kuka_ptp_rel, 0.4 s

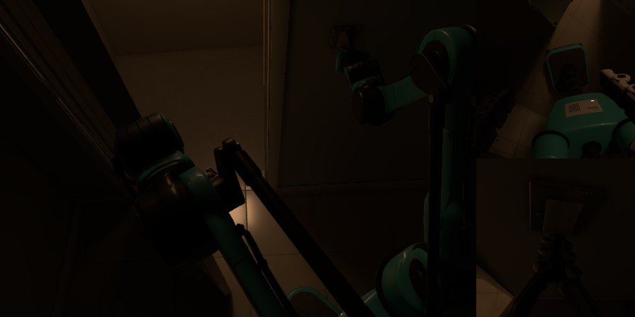R joints 39 43 152 -20 34 24, 551 -658 1175, 52 -67 -53, -79 -61 0, 0. L joints -16 -3 100 0 90 16, 426 66 1384, 0 0 -100, 0 -100 0, 116. Torso joints 395. Camera 184 135 1990, 38 -32 -87, -73 -68 -7

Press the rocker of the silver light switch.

R: PTP_REL {A1 0.13, A2 0.93, A3 -1.25, A4 0.21, A5 0.00, A6 -0.24}
L: PTP_REL {A1 -0.08, A2 0.17, A3 0.04, A4 -0.02, A5 0.04, A6 0.08}
